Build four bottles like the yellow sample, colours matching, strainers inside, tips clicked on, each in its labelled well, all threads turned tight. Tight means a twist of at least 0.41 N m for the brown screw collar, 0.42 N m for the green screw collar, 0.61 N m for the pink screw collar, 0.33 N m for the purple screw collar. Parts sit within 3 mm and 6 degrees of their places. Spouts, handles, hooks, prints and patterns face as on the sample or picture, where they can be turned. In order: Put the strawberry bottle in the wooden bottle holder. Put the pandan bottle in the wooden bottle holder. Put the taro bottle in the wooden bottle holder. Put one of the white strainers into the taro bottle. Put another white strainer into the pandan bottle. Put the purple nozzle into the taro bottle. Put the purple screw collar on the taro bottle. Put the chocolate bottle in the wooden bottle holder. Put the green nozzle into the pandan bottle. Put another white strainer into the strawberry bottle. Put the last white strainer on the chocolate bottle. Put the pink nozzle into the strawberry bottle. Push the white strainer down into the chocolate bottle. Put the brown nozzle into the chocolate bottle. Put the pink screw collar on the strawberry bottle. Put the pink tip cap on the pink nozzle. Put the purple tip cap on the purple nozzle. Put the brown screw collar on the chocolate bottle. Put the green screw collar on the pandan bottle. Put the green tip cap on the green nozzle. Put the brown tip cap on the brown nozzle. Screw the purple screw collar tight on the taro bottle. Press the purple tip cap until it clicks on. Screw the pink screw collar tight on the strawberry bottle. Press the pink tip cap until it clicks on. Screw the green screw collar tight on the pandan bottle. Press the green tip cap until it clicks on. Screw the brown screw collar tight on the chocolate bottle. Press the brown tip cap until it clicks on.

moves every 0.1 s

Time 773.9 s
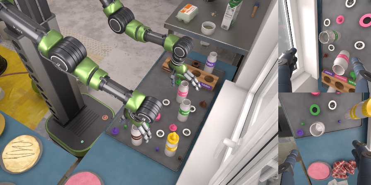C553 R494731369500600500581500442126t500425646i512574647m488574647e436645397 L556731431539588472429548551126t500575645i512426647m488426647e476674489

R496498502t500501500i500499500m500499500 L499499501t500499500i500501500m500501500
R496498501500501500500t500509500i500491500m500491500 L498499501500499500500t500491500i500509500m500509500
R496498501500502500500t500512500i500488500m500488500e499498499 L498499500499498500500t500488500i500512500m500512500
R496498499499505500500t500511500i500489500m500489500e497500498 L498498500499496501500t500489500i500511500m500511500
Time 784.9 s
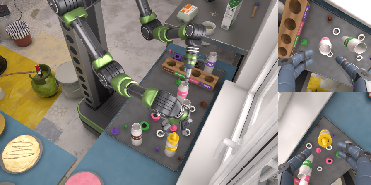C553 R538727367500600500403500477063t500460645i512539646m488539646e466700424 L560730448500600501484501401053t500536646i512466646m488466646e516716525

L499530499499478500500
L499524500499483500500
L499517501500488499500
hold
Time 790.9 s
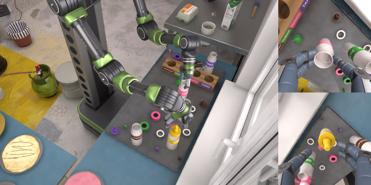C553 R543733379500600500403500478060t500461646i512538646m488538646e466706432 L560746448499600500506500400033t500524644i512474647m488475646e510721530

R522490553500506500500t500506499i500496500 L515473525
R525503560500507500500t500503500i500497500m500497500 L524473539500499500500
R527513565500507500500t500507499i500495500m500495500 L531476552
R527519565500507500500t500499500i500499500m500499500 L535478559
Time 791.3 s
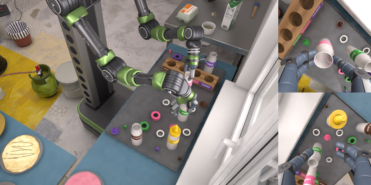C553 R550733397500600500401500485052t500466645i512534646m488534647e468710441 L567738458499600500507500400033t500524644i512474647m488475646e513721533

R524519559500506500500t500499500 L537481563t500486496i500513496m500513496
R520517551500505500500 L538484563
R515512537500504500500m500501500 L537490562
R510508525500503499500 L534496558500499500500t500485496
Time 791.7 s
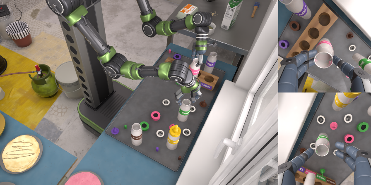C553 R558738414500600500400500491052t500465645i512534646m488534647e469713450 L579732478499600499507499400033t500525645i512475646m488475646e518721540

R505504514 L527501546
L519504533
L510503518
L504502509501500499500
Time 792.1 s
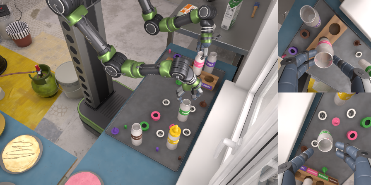C553 R559740418500600500400500492052t500465645i512534646m488534647e469714452 L587733490499600499508499400033t500525645i512475646m488475646e521722545

hold
Lt500486496i500512497m500511497
hold
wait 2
Lt500487496
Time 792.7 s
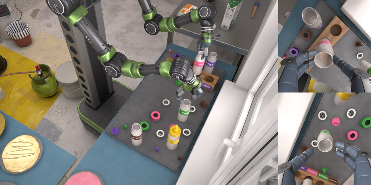C553 R559740417500600500400500492052t500465645i512534646m488534647e469714452 L587734491500600500508500400033t500525645i512475646m488475646e521722545

R499499499 L499499499
hold
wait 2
R498504500 L499500500
R498509500 L498502500
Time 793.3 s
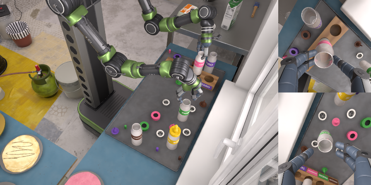C553 R559740417500600500400500492052t500465645i512534646m488534647e469714452 L587734491500600500508500400033t500525645i512475646m488475646e521722545

R498516499499501500500 L498507500
R499520499 L498511500
R499519499 L498517501
R499515500500500500500t500504500i500496500m500496500 L498521501
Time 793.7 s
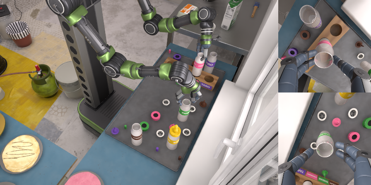C553 R559745417500600500400500493052t500465645i512534646m488534647e467715452 L587737491500600500508500400033t500525645i512475646m488475646e519723546

Rt500508500i500493500m500493500 L498524501
Rt500506499i500496499m500495499 L499522500
R498501500t500502500i500498500m500497500 L499517500
R499500500500501500500t500504500i500496500m500495500 L499511500t500490497i500509498m500508498
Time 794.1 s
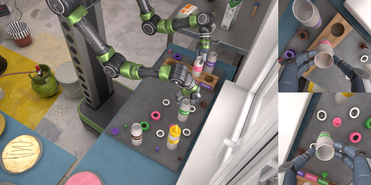C553 R559748417500600500400500493041t500471645i512529646m488529646e467716453 L587744491500600500508500400033t500525645i512475646m488475646e517724547

Lt500497499i500503499m500503499
L499502500t500501500i500499500m500499500
Lt500502500i500498500m500498500
Rt500511497i500493498m500491498 L499499500500501500500t500503500i500497500m500497500
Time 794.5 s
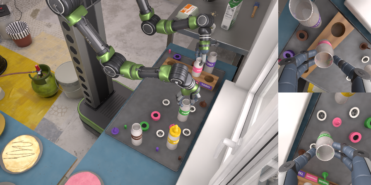C553 R559748417500600500400500494037t500473645i512526646m488527647e467716453 L587746491500600500508500400037t500527645i512473647m488473646e516724547

Rt500519493i500486496m500485495 L499495501t500504500i500496500m500496500
R498499501500501500500t500521492i500485495m500482494 L500490501t500505500i500496500m500496500
R498496501i500484496m500481494 L503481503t500506500i500494500m500494500
R499492501t500513496i500489497m500486496 L509474507i500496500
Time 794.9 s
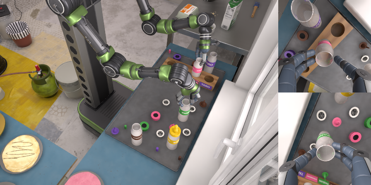C553 R559748417500600500400500494033t500476644i512525646m488526646e467716453 L587744491500600500507500400046t500532645i512469647m488469646e517724547

R500485505500499500500t500512497i500490498 L523474515
R501479512500498500500m500487497 L537480524t500502500
R502476527500495500500t500512497 L548493531
R504477543500492500500 L552502533
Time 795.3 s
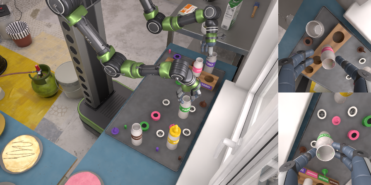C553 R559742420500600500400500493034t500475645i512525646m488526647e468715453 L597737497500600500507500400052t500535645i512466647m488466646e525720547

R505481559500489500500 L544507529
R506485568500488500500t500512497i500491498m500488497 L533507522
R506488573500487500500i500492498 L518504512
R507488574500487500500t500511497m500489497
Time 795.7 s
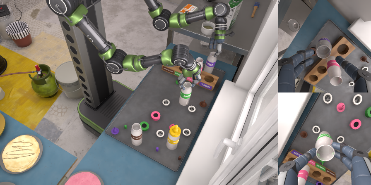C553 R561738437500600499402500482034t500474645i512525646m488526647e469716460 L609739505499600500507500400052t500535645i512466647m488466646e533716549

R507488574501486500500
R507488574501486500500 L499499500
R507489575501486500500
R507489575500487500500
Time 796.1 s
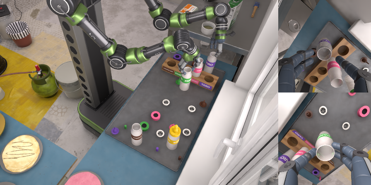C553 R565734464500600499406500465034t500474645i512525646m488526647e471716469 L610740505500600500507500400052t500535645i512466647m488466646e533716549

R507491575500487500500
R507493574500487500500
R506498571501487500500
R506501565501488500500
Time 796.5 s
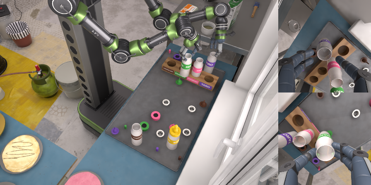C553 R567731488500600499412499452034t500474645i512525646m488526647e474714478 L610740505500600500507500400052t500535645i512466647m488466646e533716549

R504505551501491500500
R502506535501493500500
R500504519
hold
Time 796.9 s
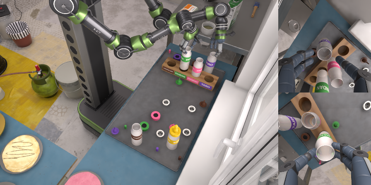C553 R569733502499600500417499444034t500474645i512525646m488526647e476713483 L610740505500600500507500400052t500535645i512466647m488466646e533716549

hold
hold
hold
R499501499 L498503500
R499503499 L498508500500499499500
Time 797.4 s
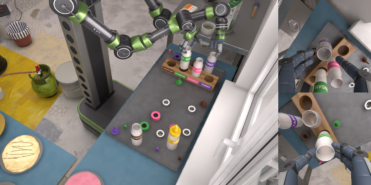C553 R569734502499600500417500444034t500474645i512525646m488526647e476713483 L610740505500600500507500400052t500535645i512466647m488466646e533716549

R498507498 L498515500
R498511498499500500500 L498520500
R498516498 L498519500
R499520499 L498515500t500496500i500504500m500504500
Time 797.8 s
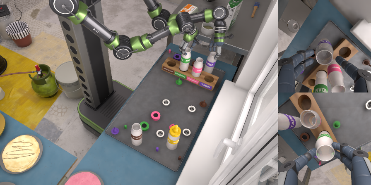C553 R569737502499600499417499444034t500474645i512525646m488526647e475713483 L610745505500600500508500400052t500535645i512466647m488466646e531718549

R499523500 L498508499500500500500t500492500i500506500m500507500
R498523500 Lt500494500i500505500m500504500
R498517500 Lt500498500m500502500
R498511499t500508498i500494499m500492498 L499499500500501500500t500496500i500505500m500505500
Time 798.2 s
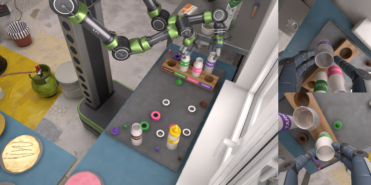C553 R569743502499600499417499444034t500474645i512525646m488526647e473715483 L610748505500600500508500400041t500529645i512471647m488471646e530718550

R499505500t500503499i500498499m500497499 Li500505500
Rt500499500i500501500m500501500
R499500500t500498500i500502500m500502500 Lt500496499i500503499
R499499500500501500500t500497500i500503500m500503500 Lt500488496i500510497m500508497
